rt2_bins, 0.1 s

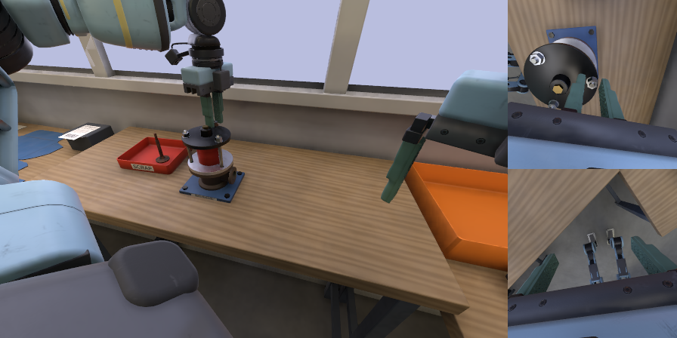R 432 17 207, 0 0 -100, 0 -100 0, 110. L 465 469 166, 0 0 -100, 97 23 0, 22. Camera 202 62 358, 57 58 -58, 71 -70 0

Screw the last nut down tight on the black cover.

0 128 128 128 128 128 128 0 128 128 128 128 128 134 254
